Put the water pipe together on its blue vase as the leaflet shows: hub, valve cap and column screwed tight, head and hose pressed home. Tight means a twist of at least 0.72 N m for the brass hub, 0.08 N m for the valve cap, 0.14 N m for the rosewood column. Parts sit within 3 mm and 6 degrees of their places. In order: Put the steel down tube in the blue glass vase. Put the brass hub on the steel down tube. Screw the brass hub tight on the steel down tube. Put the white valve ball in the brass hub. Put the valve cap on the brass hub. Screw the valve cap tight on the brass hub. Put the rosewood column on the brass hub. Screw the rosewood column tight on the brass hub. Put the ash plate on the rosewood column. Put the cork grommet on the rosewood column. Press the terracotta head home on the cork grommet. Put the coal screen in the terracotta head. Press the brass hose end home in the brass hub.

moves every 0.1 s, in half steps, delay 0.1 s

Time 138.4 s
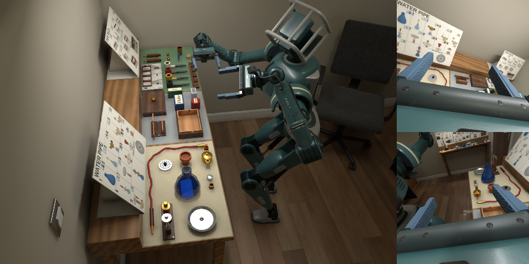C546 R516745604517521404402498483110e561780680 L523696509405527515507471596110e605729451

hold
R500496500 L500496500
R500486500e500486500 L500486500e500486500
R500472500e500470500 L500472500e497474500
R500458500e500460500 L500460500e502458501
R500450500e497454500 L500450500e510444502
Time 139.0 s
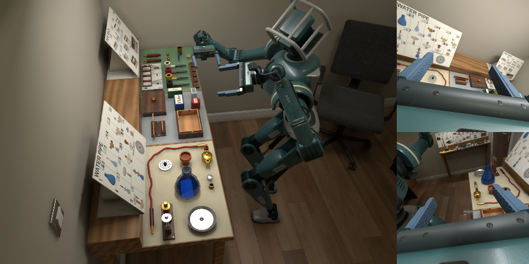C546 R516741604517521404402498483110e561777680 L523692509405527515507471596110e605726451

R500450500e497454500 L500448500e509446501
R500456500e500458500 L500456500e502456501
R500460500e500460500 L500460500e498460499
R500460500e500460500 L500460500e498460499
R500460500e500460500 L500460500e498462499
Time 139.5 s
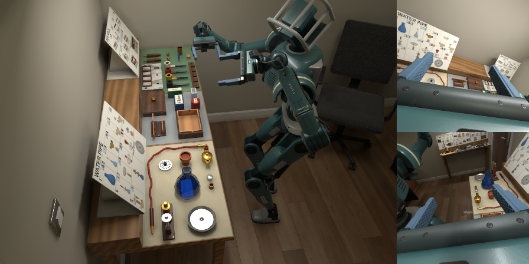C546 R516728604517521404402498483110e561765680 L523679509405527515507471596110e606712451

R500462500e500462500 L500462500e498462499
R500460500e500462500 L500460500e502460501
R500462500e500462500 L500462500e500462500
R500462500e500462500 L500464500e498464499
R500464500e503462500 L500464500e498464499
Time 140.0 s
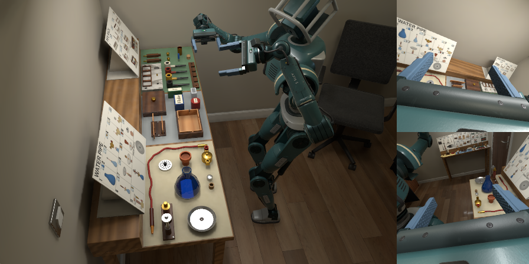C546 R516717604517521404402498483110e560754680 L523668509405527515507471596110e606702451

R500468500e504464501 L500468500e490472498
R500480500e504474501 L500478500e485486497
R500494500
hold
hold
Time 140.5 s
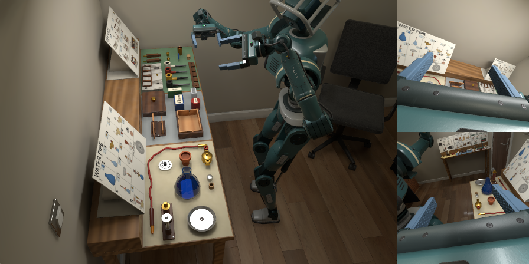C546 R516712604517521404402498483110e561747680 L522663509405527515507471596110e604696451

hold
hold
L500500500
B500503501
B501506502
B502510503
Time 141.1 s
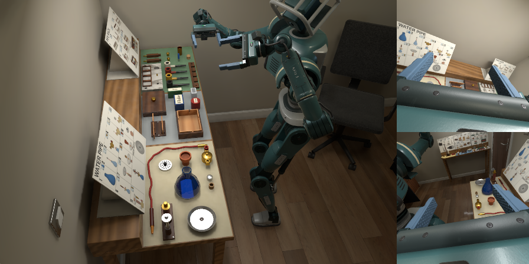C546 R516712604517520404402498482110e561747679 L523663508405527514507471596110e604696450

R500500497 B502514505
B502518506
B503521507
B504524508
B504526509
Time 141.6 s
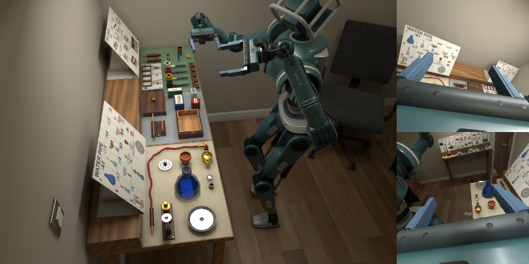C546 R514712592519521404402498480110e558747670 L522663497404526512504471596110e605696442

B504529510
B504531511
B504534512
B505535512
B505537512
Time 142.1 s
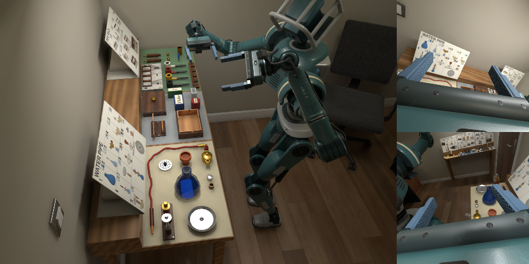C546 R510712571523520405403498476110e551747652 L522663477404527509501471596110e607696426

B505538513
B505539514
B506539514
B506539513
B505538513
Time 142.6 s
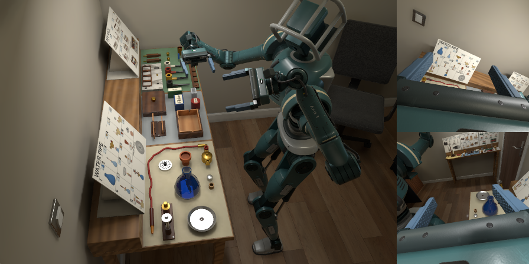C546 R506712544528521406404498471110e543747628 L523663451404527504496471596110e611696405

B505538513
B505537513
B505535512
B505533511
B505532510
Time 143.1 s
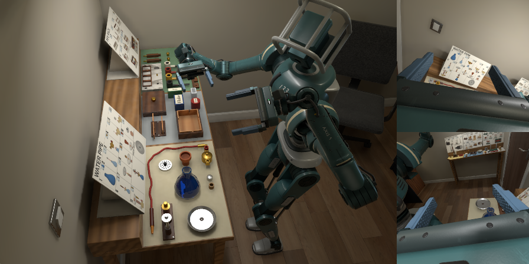C546 R504712519532521408406498467110e537747604 L525663426404527499491471595110e615696384

B504529510
B503526509
B503524508
B503521507
B503517506
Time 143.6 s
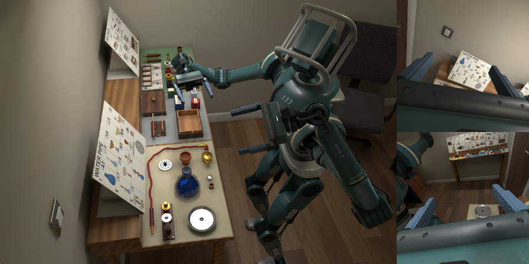C546 R503712501535521409407498464110e533747585 L528663409404527496488471595110e619696369

B502513505
B501510504
B501507502
hold
hold
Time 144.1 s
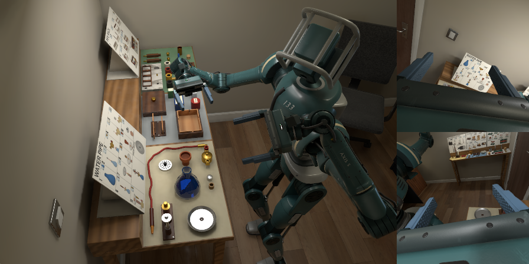C546 R503712493536521409407498462110e531747577 L529663401404526495487471595110e621696362

hold
hold
hold
hold
hold
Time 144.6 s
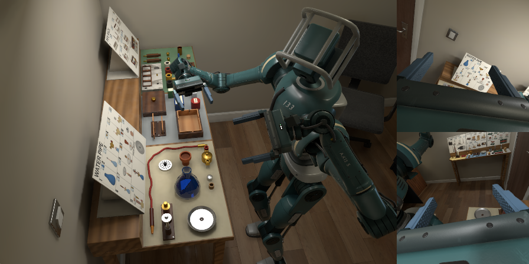C546 R503712493536521409407498463110e531747577 L529663402404527495487471595110e621696362

E499500
E484502
E455505
E421508
E395511
E386512
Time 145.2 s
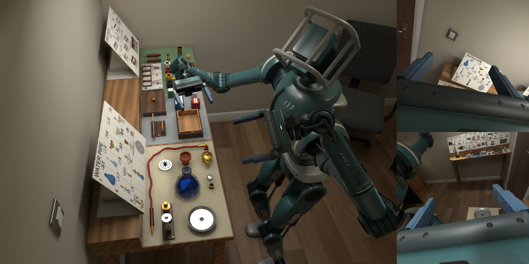C546 R503712493536521409407498463110e531747577 L529663402404527495487471595110e621696362

E396511
E425508
hold
hold
hold
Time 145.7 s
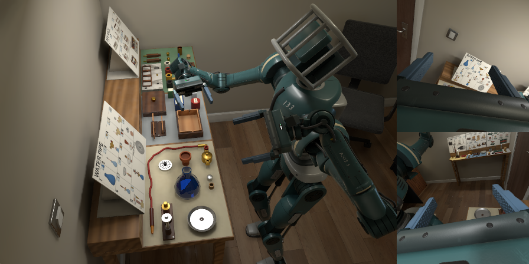C546 R503712493536521409407498463110e531747577 L529663402404527495487471595110e621696362

hold
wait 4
R500496498498500500500
R503488494494500501500e499498504
R504480490489500502500e501496508
R504472488486502502500e501494508
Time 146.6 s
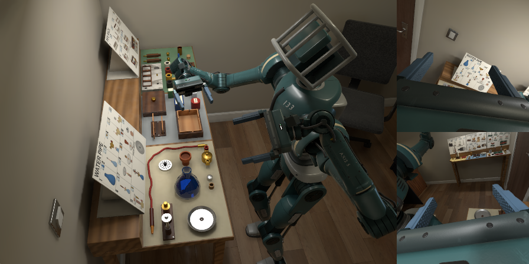C546 R503711493536519409407497463110e531747577 L529663402404527495487471595110e621696362

R506464487482504501500e500492510
R506456485478504500500e500492512
R506450485476504500500e500490514
R504446485472506498500e501488516
R504442485470508495500e503488519
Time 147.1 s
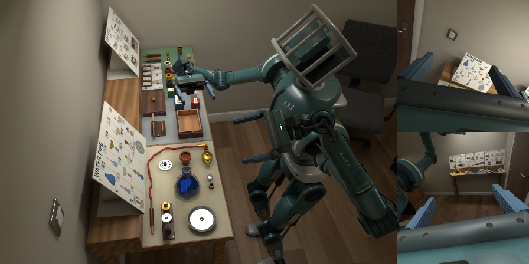C546 R505700489534503406406490466110e531744580 L529663402404527495487471595110e621696362

R500438486469510493500e503488519
R496438489467514491500e503486521
R489442492467518489500e504484523
R481448495470520483500e504484523
R470454497475524480500e504482523
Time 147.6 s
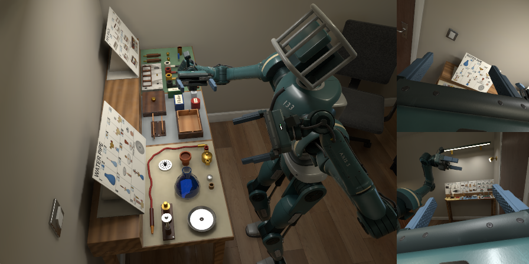C546 R504686486524476406403489479110e532740586 L529663402404527495487471595110e621696362

R460466500477528476500e506482525
R451480502482532473500e508482526
R444498505487536470500e510482528
R438516508493540467500e510480528
R431538513502542462500
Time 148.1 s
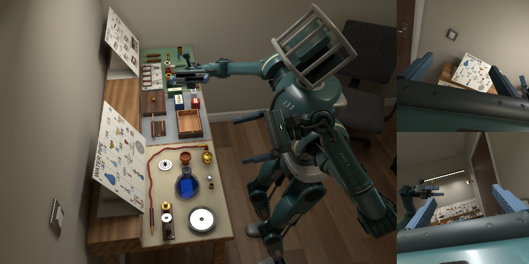C546 R494677485492456411400508505110e533735592 L529663402404527495487471595110e621696362

R432558518508542461500
R435580524515542460500e512480524
R443598529523542457500e512480524
R456612537531540456500e514480525
R469624544535538457500e513480522
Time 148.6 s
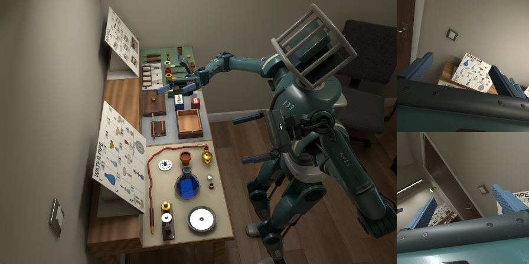C546 R475695491441478422422541548110e537730599 L529663402404527495487471595110e621696362

R484630552539534460500e515480523
R497632558541530458500e515482523
R512628565543526458500e513484518
R526620567545522461500
R536610568544518463500
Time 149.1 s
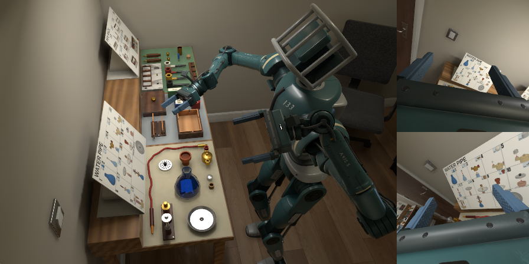C546 R473730506422531446458539582110e541726605 L529663402404527495487471595110e621696362

R542598567542516466500
R545584564538512468500
R545572560533510469500
R544560554530508474500
R541546545526504478500
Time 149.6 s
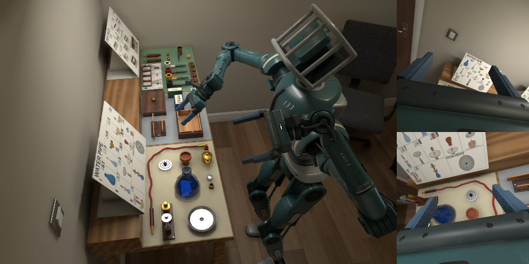C546 R484755524432569474479515597110e544722609 L529663402404527495487471595110e621696362

R534534538521502481500
R526524528516502486500
R518514517509502491500
R507506507
R502502502
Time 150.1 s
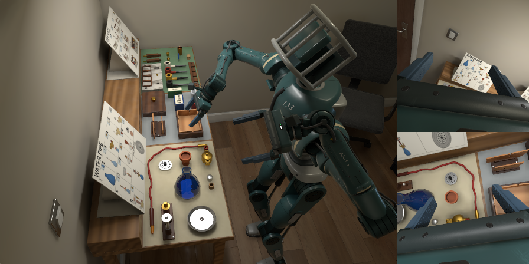C546 R493764533443581489482501598110e546721611 L529663402404527495487471595110e621696362

hold
hold
L492514501499500496500
L481530503497500493500
L468556509496500487500
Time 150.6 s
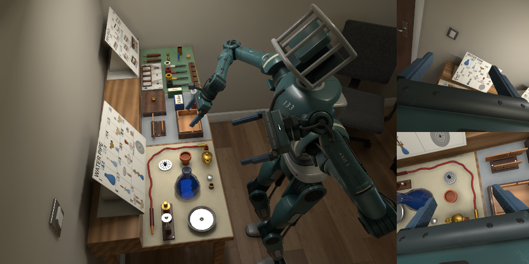C546 R493764533443582490483500598110e546721611 L528665402404528494486472595110e621695362

L456578511495500483500
L447592512493500479500
L445598514493502479500
L447602516493502479500
L447602514493502479500
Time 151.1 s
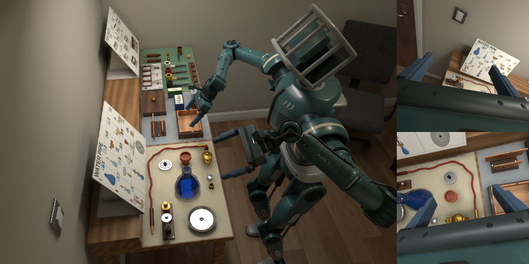C546 R493764533443582490483500598110e546721611 L515687405411544493483480596110e621686364

L447600514493502479500
L449596514495502481500
L451594516495502481500
L451594516495504481500
L449596516497504481500
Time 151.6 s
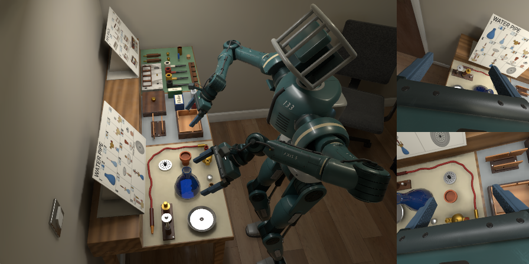C546 R493764533443582490483500598110e546721611 L501714409421560491481490598110e607668371

L449596516497502483500e401488525
L449598516497502483500
L449598518497504481500
L447598518497504481500e401530525
L446596520497504483500e406556515
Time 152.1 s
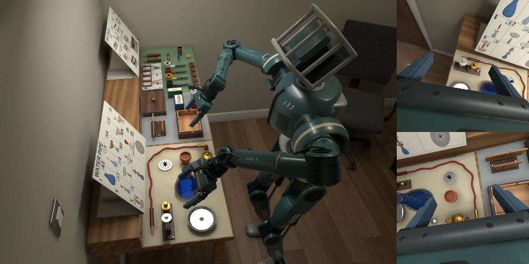C546 R493764533443582490483500598110e546721611 L487741414432573491483496598110e581664379

L449594518499504484500e416558519
L453584517498504486500e424544530
L466560513498502489500e445528528
L478534509499502494500
L489514502
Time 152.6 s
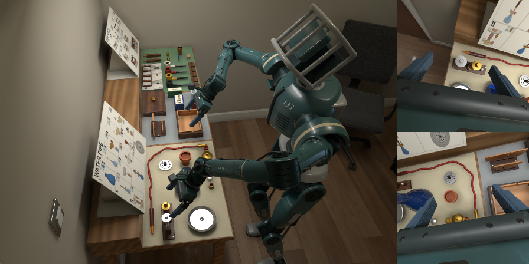C546 R493764533443582490483500598110e546721611 L476763418443582492486500599110e559676386

hold
L500500500
hold
L500500500
L502508500
L502520500499500504460
L504536501499500508460
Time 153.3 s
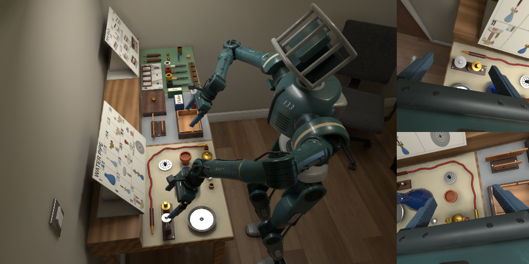C546 R493764533443582490483500598110e546721611 L475765419443582492486500599110e557677387

L508550501498500510460
L508554501498500512460
L508550501498500512460e486532500
L506536501499500508460e486512510
L504522501501500504467e488500514
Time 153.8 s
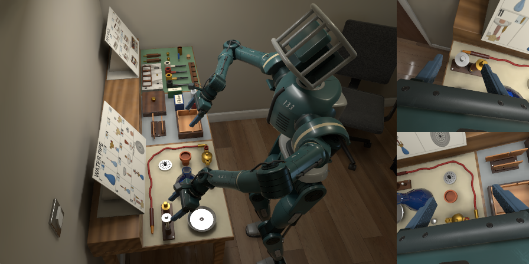C546 R493764533443582490483500598110e546721611 L477777419436576491486500599072e554686386

hold
hold
hold
L500500500
hold
L501498494498500502500
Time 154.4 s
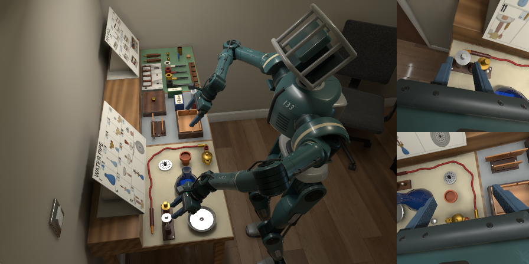C546 R493764533443582490483500598110e546721611 L477780419435575491486499599039e553686387

L504490476496498501500
L507478455494496501500
L511468433489492502500e537484471
L519462416487490504500e551486460
L528456401485488504500e564486454
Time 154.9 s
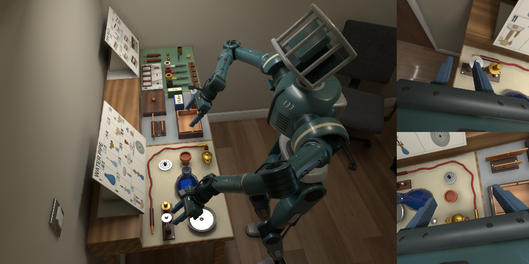C546 R493764533443582490483501598110e546721611 L479775407434573483482506598039e558683384

L539452395485486504500e574486453
L551456395488484502500e585492451
L562462403490484500500e593500452
L570472414492486497500e599516453
L573482433495488495500e600532457
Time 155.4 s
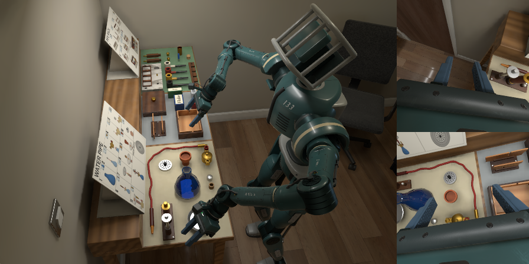C546 R493764533443582490483501598110e546721611 L493763380435569467469516594039e579681370

L574494455501490496500e597546463
L568506478505494497500e590558470
L558514503507498495500e581570474
L547520526509504495500e563578484
L535520544513508496500e552582492
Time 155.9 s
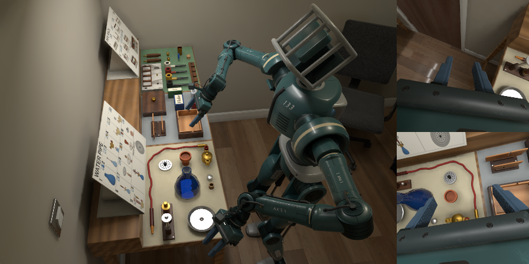C546 R493764533443582490483501598110e546721611 L511763373440572466465515592039e605695361

L523516556512512498500e539584498
L512512565512516500500e526582502
L505508568512518502500e511574508
L501502567510518502500e507566507
L498500561508516503500e501556508
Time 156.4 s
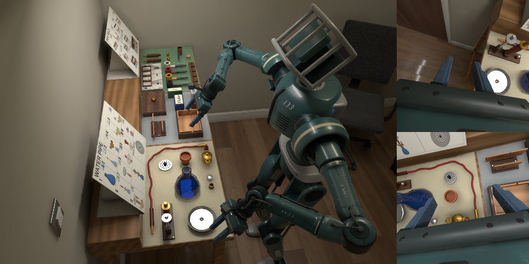C546 R493764533443582490483501598110e546721611 L515767389437575482478504597039e614716360

L496498548506512503500e495542507
L497498534504508501500e495528503
L499498518502504500500e498514502
Le498504502
hold
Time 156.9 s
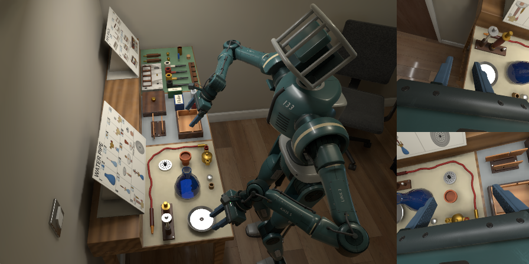C546 R493764533443582490483500598110e546721611 L515766399435575490486500599039e613727362

hold
L491504503
L478506511
L462512520
L449516528500502500500
L438520535
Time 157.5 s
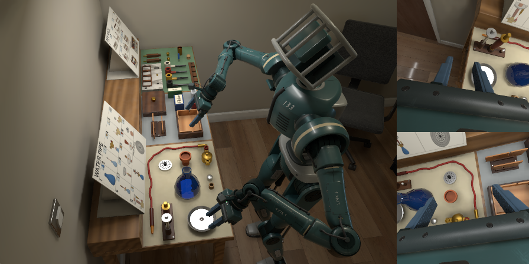C546 R493764533443582490483500598110e546721611 L510768401435575490485500599039e608736365

L435520536
L435520536
L435520536
L435522536
L435520536502502502500
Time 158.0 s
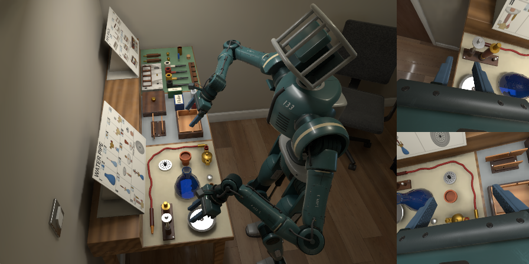C546 R493764533443582490483500598110e546721611 L493773410435575491486500599039e589752376

L438520535e450526545
L447518530e455522543
L462512522
L478506511
L491504505
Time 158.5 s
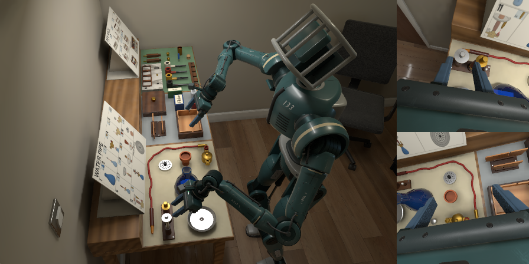C546 R493764533443582490483500598110e546721611 L478778419434575492487500599039e576758387

hold
hold
hold
L495506495
L489514492
L481524491
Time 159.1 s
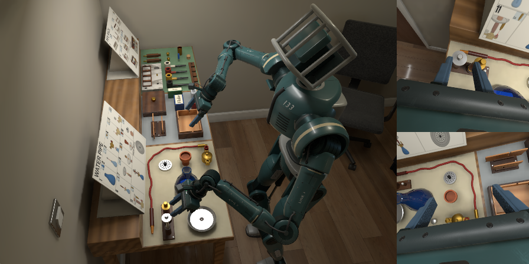C546 R493764533443582490483501598110e546721611 L477779419434575492487499599039e575758388

L475530492
L475528494
L478522497
L486516498
L492510499
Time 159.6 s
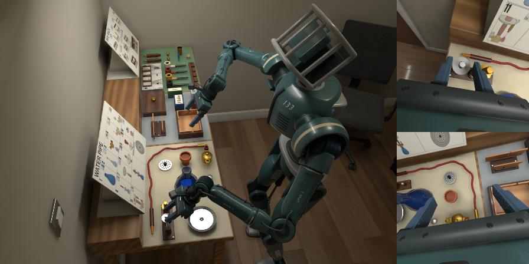C546 R493764533443582490483500598110e546721611 L471786417434575492487499599039e573759390

hold
hold
L500500500500500500461
L500500500
hold
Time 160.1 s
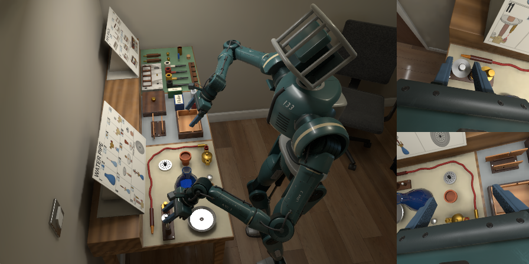C546 R493764533443582490483500598110e546721611 L470788417434575492487500599034e573759391

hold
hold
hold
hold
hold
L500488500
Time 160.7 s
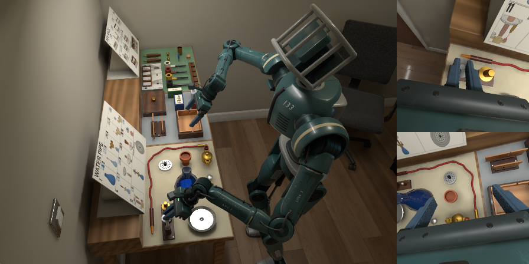C546 R493764533443582490483500598110e546721611 L470788417434575492487500599012e573759391

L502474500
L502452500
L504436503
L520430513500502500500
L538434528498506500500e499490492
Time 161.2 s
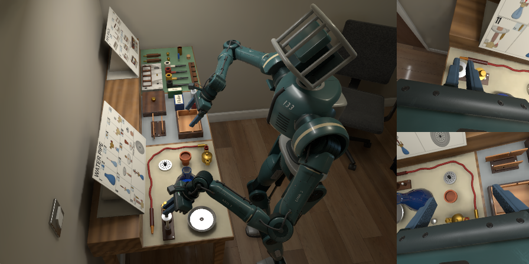C546 R493764533443582490483500598110e546721611 L470778417434575492487499599014e571757389

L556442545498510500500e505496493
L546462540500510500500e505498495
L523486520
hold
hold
